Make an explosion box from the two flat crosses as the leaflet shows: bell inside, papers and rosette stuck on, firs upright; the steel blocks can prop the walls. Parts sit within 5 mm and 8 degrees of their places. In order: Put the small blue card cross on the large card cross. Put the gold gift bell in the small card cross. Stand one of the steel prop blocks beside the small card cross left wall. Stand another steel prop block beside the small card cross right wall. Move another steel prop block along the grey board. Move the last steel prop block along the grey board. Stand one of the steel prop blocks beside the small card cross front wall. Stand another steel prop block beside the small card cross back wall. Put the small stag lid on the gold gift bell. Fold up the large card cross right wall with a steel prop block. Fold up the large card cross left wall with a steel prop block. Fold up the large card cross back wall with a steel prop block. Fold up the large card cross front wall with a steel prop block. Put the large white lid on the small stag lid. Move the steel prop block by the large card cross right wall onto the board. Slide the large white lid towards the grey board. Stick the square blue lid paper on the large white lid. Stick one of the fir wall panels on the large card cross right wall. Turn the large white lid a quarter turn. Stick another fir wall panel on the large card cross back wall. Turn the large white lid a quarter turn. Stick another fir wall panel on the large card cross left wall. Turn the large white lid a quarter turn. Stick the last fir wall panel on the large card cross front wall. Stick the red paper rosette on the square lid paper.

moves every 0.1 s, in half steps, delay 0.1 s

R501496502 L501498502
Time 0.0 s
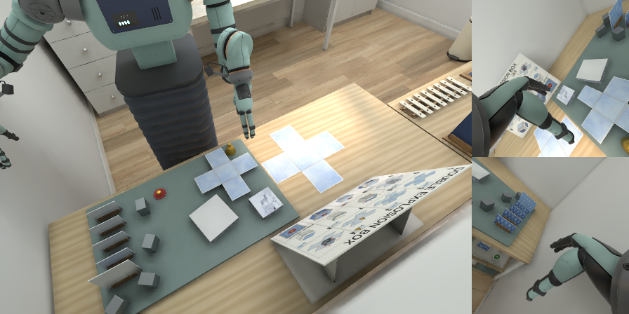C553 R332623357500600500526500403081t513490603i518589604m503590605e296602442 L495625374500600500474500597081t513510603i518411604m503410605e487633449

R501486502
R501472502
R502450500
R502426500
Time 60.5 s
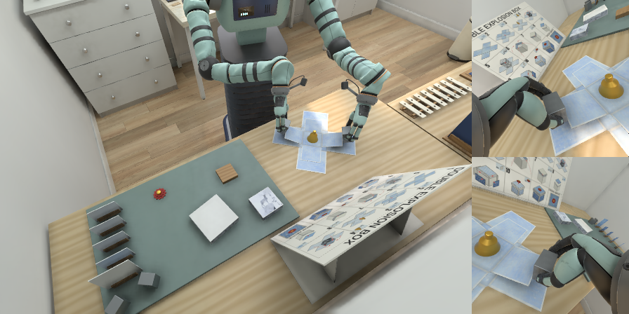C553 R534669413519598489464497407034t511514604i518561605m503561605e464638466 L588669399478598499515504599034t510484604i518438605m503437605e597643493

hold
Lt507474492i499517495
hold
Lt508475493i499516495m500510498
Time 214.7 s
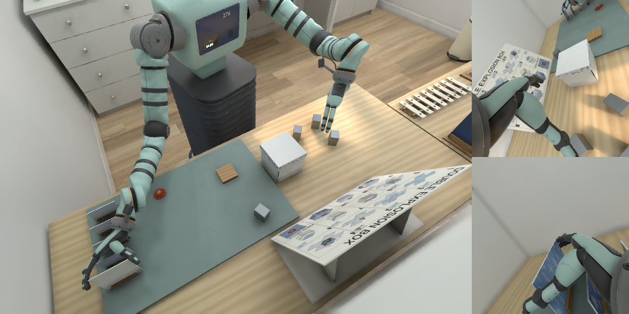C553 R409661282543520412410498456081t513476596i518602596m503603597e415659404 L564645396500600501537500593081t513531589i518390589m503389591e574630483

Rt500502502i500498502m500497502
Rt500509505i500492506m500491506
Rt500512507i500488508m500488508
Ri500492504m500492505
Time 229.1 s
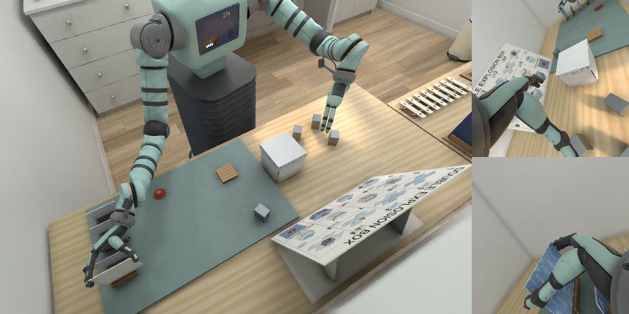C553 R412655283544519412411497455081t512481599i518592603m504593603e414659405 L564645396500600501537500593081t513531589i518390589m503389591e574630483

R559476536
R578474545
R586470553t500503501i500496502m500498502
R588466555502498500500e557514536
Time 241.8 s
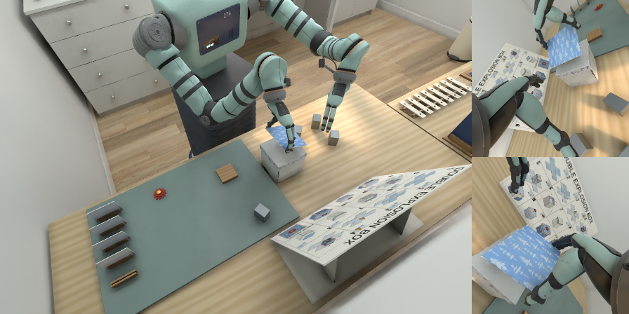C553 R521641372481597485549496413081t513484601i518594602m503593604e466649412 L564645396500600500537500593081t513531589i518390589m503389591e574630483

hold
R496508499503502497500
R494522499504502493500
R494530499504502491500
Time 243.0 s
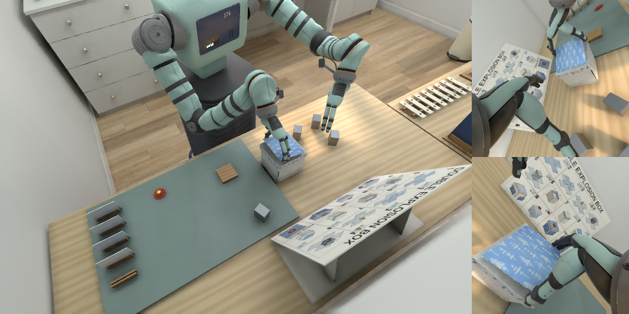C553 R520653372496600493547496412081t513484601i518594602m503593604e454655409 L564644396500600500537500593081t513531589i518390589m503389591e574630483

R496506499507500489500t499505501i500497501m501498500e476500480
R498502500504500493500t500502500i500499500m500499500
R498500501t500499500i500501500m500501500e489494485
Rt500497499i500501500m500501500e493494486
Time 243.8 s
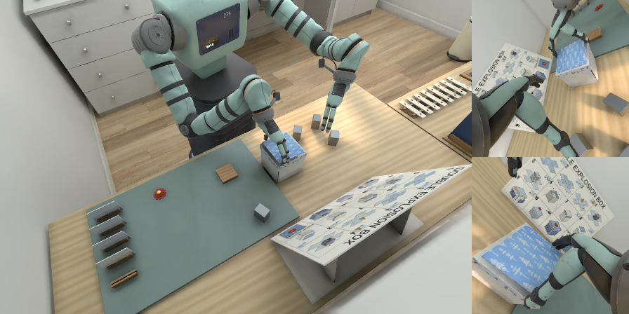C553 R520655371503600497547496412081t513481599i518596600m504596602e448655404 L564645396500600500537500593081t513531589i518390589m503389591e574630483

Rt500496497
hold
hold
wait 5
R497496520e499498498
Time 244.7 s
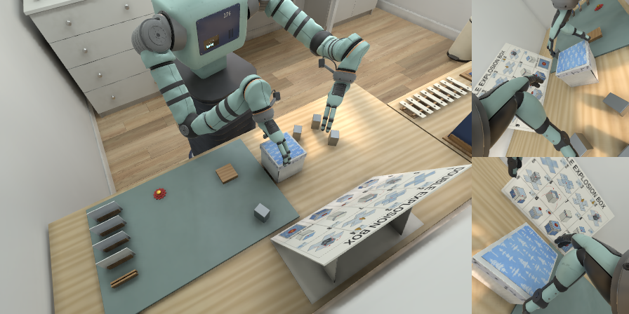C553 R520655371503600497547496412081t513476596i518603596m504603598e448655404 L564645396500600500537500593081t513531589i518390589m503389591e574630483

R497496540e496500499
R497498559e497502503
R497498567e502504509
R497498559e504502507
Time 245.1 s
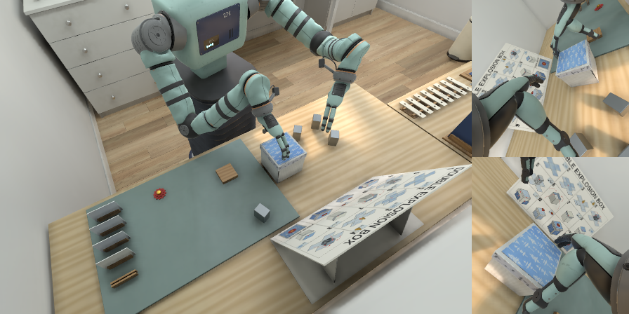C553 R520655379503600496547495412081t513476596i518603596m504603598e447655405 L564645396500600500537500593081t513531589i518390589m503389591e574630483

R498500543e504500501
R498506526e500500498
R497510512e495500497
R497510503e493498494
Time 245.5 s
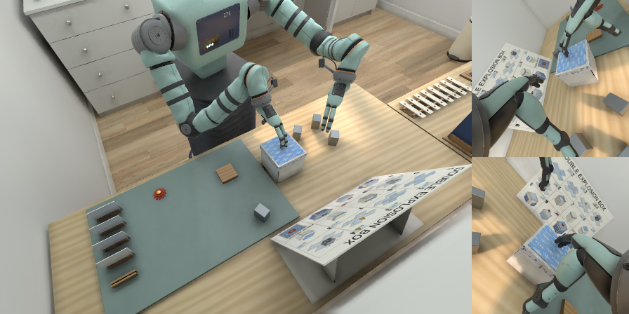C553 R520656389503600496547495412081t513476596i518603596m504603598e447656406 L564645396500600500537500593081t513531589i518390589m503389591e574630483

R500510502e492496492
R500506502e495498495
Rm500498501e499498496
Rm500497501
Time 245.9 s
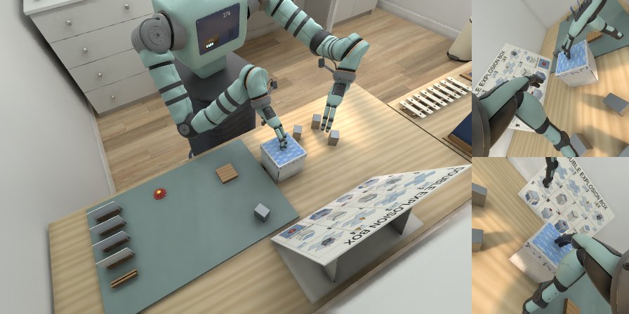C553 R520658389503600496547495412081t513476596i518603596m503605596e445656405 L564644396500600500537500593081t513531589i518390589m503389591e574630483

Rm500496502
hold
Rm501496502
R498498501m501495502
R498488501
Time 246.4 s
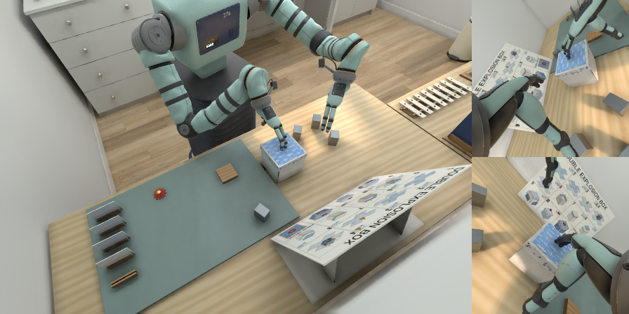C553 R520658389503600496547495412081t513476595i518603596m503605596e445656405 L564645396500600500537500593081t513531589i518390589m503389591e574630483

R496476499t500502501i500497502m500495503e513494499
R485466494503504497500t500505503i500494504m500496503e506496499
R468462486502510490500m500497503e495504505
R446474475503522478500i500495503m500496503e461514501
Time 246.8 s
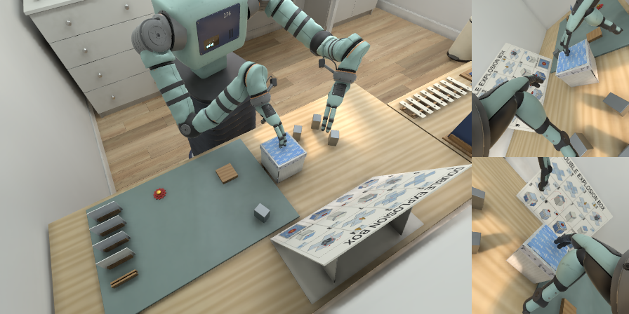C553 R519654388504600497546496411081t513477596i518600598m504600599e447656406 L564645396500600500537500593081t513531589i518390589m503389591e574630483

R428490465502534466500e422518492
R417498458499540461500t500502501e396516490
R411500457497542460500t500502501e384510494 L494498499500502500500t500498502i500502502m500502502
R411500457495542460500t500501500i500498500m500499500e377502500 L483500492500512500500t500497502m500501501
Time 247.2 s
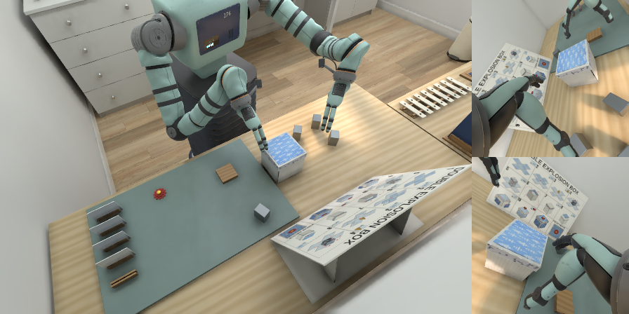C553 R505651381526596495522488403081t513481599i518596600m504596602e431660406 L564645396500600500537500593081t513531589i518390589m503389591e574630483

R411500457491540461500t500501501i500497502m500498501e376496510 L467502484500524500500t500498502m500502502
R413502459486540462500i500500501m499500500e380490521 L450506476500534500500t500498501i500502501m500501500
R412502461482540463500t500502501i500501500m500499500e388486532 L441510470500542500500t500501500i500501500m500501501
R412502463477540466500t500501500m500501500e398484540 L438510467498546500500
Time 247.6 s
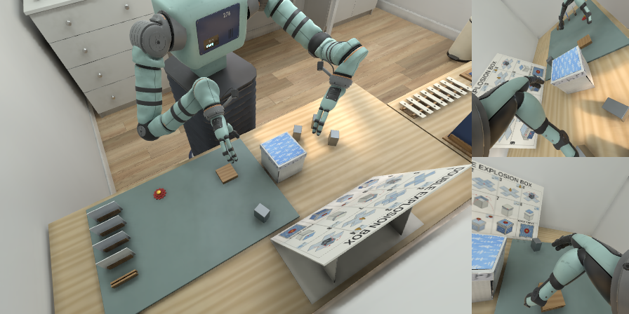C553 R486651371550583476487480403081t513483600i518594602m504595602e404659408 L557646392500600501552499585081t513529591i518392591m503391592e571630478

R410504465475542467500e409482547 L438510467498548500500t500501500
R405506468477540468500m500501500e418480555 L443508470500548500500
R398508472481536469500e429488574 L449506474500546500500
R388512476488532473500e445500604 L450508476498532500500
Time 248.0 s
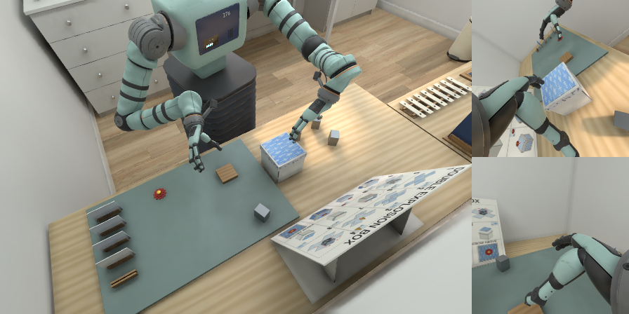C553 R466651362558563448453473416081t513484600i518595601m503595602e383655419 L544649385500600501579499561081t513530591i518392591m503391593e562626466

R381516481492530472500e464506629 L452510477498516500500
R376516486492530472500e477504634 L452510477
R376518488492528473500e497502629 L452512477
R376520488492528473500e525510623 L460510478
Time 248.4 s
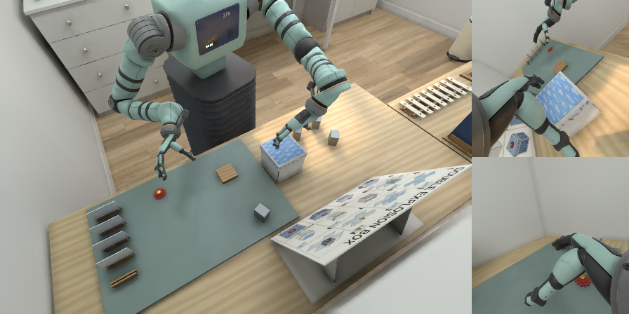C553 R441654357556546431431480431081t513484600i518595601m503595602e373654445 L533652379500600500588500547081t513530591i518392591m503391593e554623458

R375520490490528473500e545514609 L471506485
R381520491488532473500e564524587 L485502494
R386520488486532472500
R387522476490522481500 L501498502
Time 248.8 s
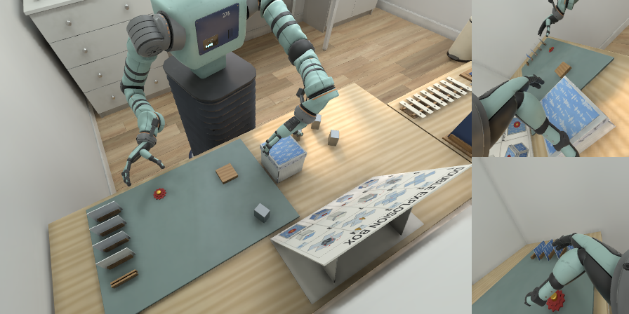C553 R414657354549529418416491447081t513484600i518595601m503595602e380656468 L526654375500600500588500548081t513530591i518392591m503391593e549622455

R385520463496512493500
R390518452e487502468
R401516448500504498500e487504458
R429512461e484498461
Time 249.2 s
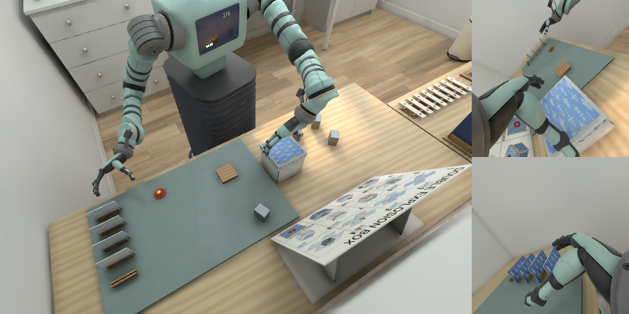C553 R389661346543521412411496455081t513484600i518595601m503596602e379656467 L526654375500600500588500548081t513530591i518392591m503391593e549623455

R456506476
R480502489
hold
R500498502
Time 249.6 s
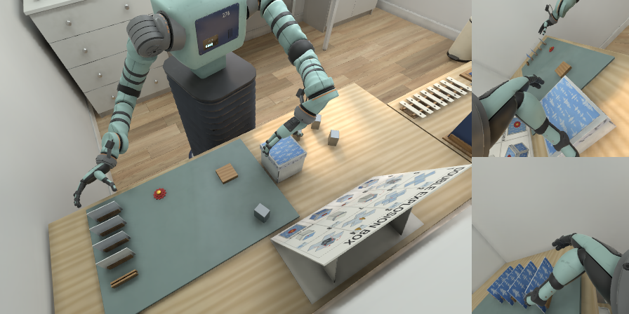C553 R378663339543521412410496456081t513484600i518595601m503596602e376655462 L526654375500600500588500548081t513530591i518392591m503391593e549623455

hold
hold
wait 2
R503496503
L501496504
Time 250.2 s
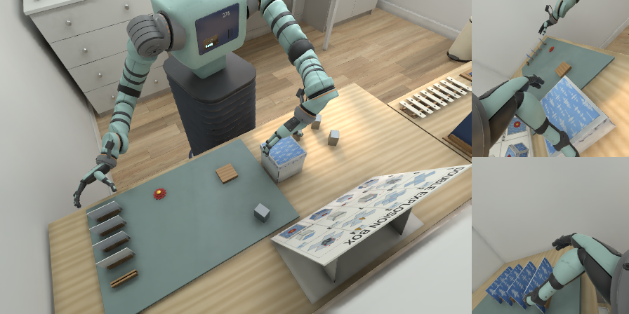C553 R378664339542521412410497456081t513484600i518595601m503596602e376655462 L526654375500600500588500548081t513530591i518392591m503391593e549622455

hold
R501496504
hold
hold
R505506495 L501512504
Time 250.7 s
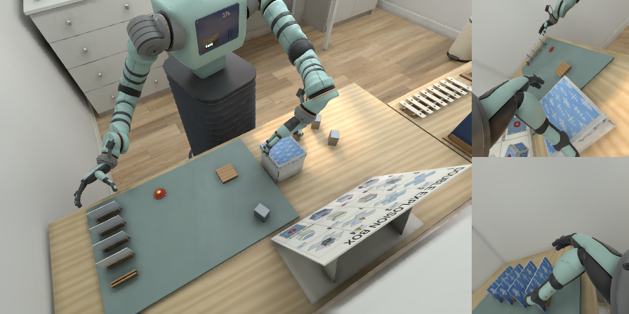C553 R378664340542521412410497456081t513484600i518595601m503596602e376656462 L526654375500600500588500548081t513530591i518392591m503391593e549623455

R509516486502500500500 L501526504
R513522480 L500530502500500502500
R513524478502500500500 L500526502
R513520480 L501514502
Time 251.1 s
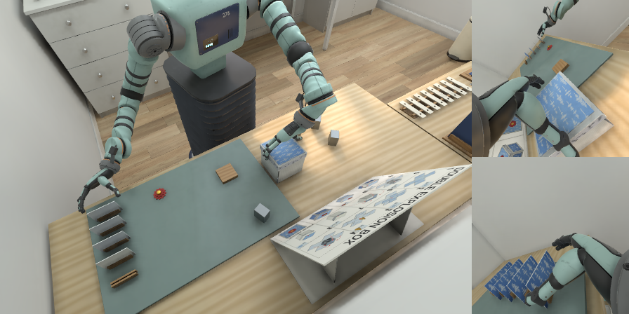C553 R380668336542522412410497456081t513484600i518595601m503596602e379658459 L526660375500600500588500548081t513530591i518392591m503391593e548625456

R510514484
R509508488 L499496504
R506504491
R503500495
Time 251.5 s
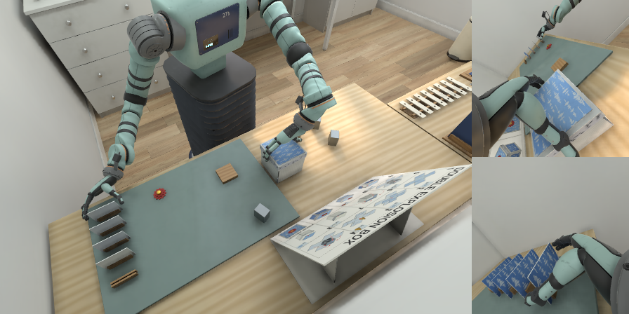C553 R383672332542522412410497456081t513484600i518595601m503596602e382661454 L526661375500600500588500548081t513530591i518392591m503391593e548625456

hold
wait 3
Rt500501501i500497501m500497501 Lt500498501i500501501m500503502
Rt500507504i500492504m500491503 Lt500492506i500506506m500509507
Rt500510504i500489504m500488503 Lt500488508i500510508m500512509
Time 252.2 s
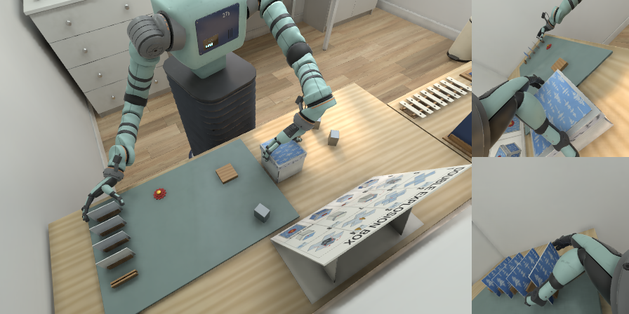C553 R383672331542523412410497456081t513484600i518594601m503595602e383661453 L526661375500600500588500548081t513530591i518392591m503392593e548625456

Ri500494502m500494501 Lt500495505i500511508m500508506
Rt500505502i500499501m500500501 Lt500503497i500502501m500501500
Lt500501498i500502500
R502496500t500505502i500496502m500498501 Lt500499499
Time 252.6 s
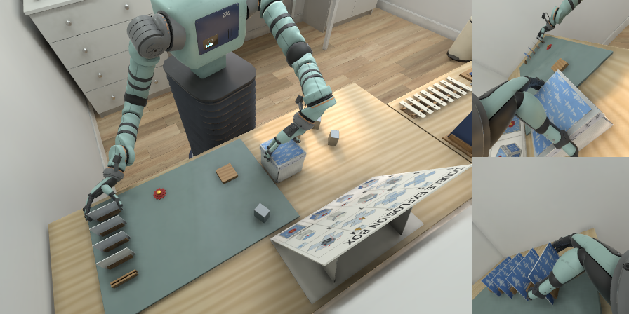C553 R383672331542523412410497456081t513490603i518588604m503587605e383661453 L526660375499600500588501548081t513526595i518398597m503400600e548625456

Rm500497500 Lt500495503i500503502m500502501
Ri500494502 Lm500503501
Ri500496501
hold
Ri500496501
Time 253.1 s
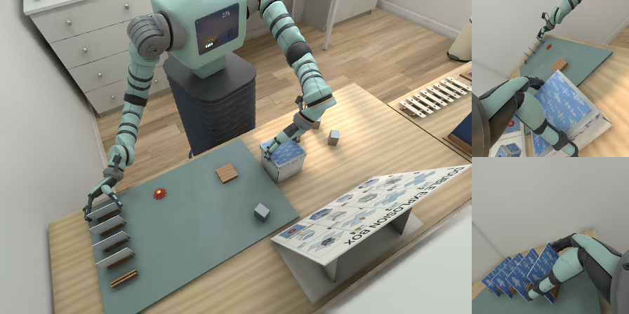C553 R383672331542523412410497456081t513490603i518589604m503588605e383661453 L526661375500600500588500548081t513525595i518398597m503400599e548625456

hold
hold
R501492502
R501486502
R501480502
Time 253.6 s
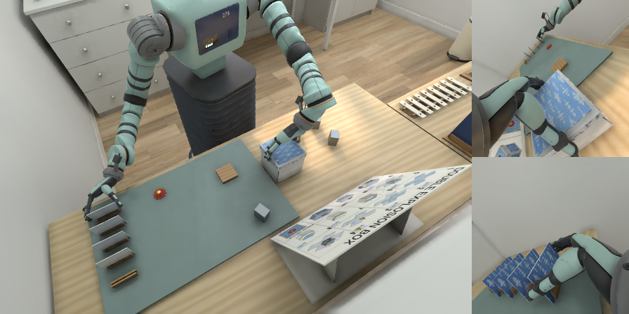C553 R383671331542523412410497456081t512490603i518589604m503588605e383661453 L526661375499600500588501548081t513524595i518398597m503400599e548625456

R500476502e479488495
R500476502e479488495
R500478500e487492495
Re495496497
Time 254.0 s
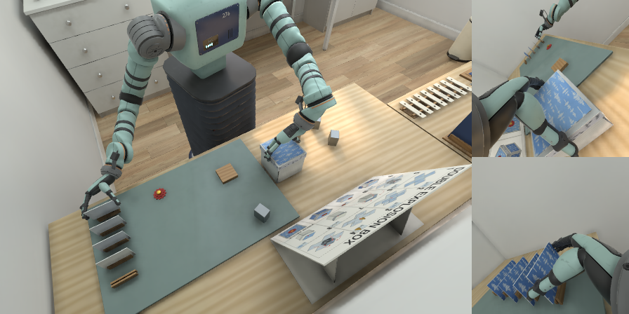C553 R383667331542523412410497456081t512490603i518589604m503588605e379659453 L526661375499600500588501548081t513524595i518398597m503400599e548626456

hold
hold
R514486511 L496498501
R530476519 L492498498
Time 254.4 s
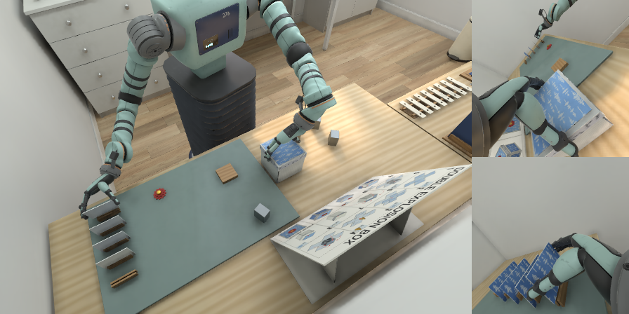C553 R383666331542523412410497456081t512490603i518589604m503587605e378658453 L526661375499600500588501548081t513524595i518398597m503400599e548625456

R547474527 L488498497
R562476535 L488498497
R582480546e540520530
R599484552500496500500e548520534
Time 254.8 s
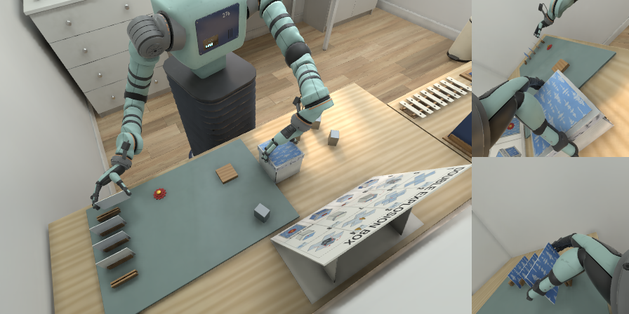C553 R395661337542523412410497457081t512490603i518589604m503587605e382660457 L524661374499600500588501548081t513525595i518398597m503400599e547625455

R599490541501480502500e513502524 L500498502
R594498528503462503500e467482503
R595504522503450503500e444472485 Lt499497501
R602506522503448503500e440468468
